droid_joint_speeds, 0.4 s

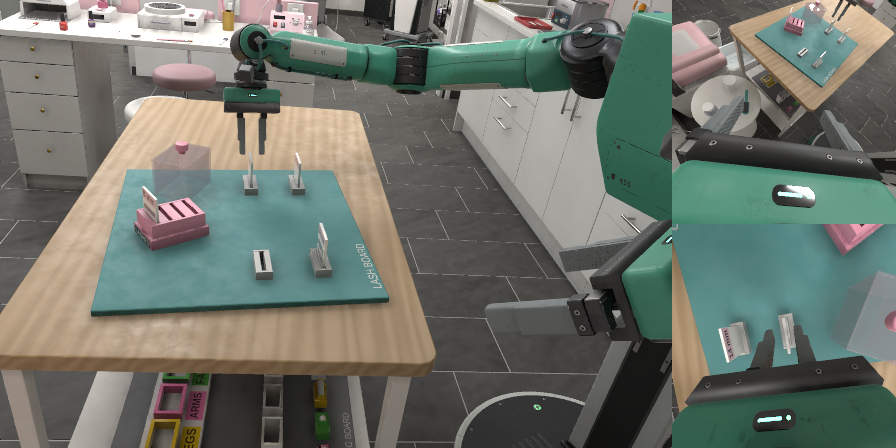R joints 47 64 -33 69 -91 94 -76, 604 -587 104, 10 36 -93, 96 -29 -1, 28. L joints 59 39 -27 93 -83 86 -30, 656 199 313, 20 -78 -59, -96 -28 5, 110. Torso joints 641. Camera 1009 443 573, -45 -74 -50, -88 47 10

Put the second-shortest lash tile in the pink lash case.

[-0.08, -0.03, -0.02, -0.06, -0.01, -0.11, -0.10, 0.86, 0.00, 0.00, 0.00, 0.00, 0.00, 0.00, 0.00, 0.00, 0.000]
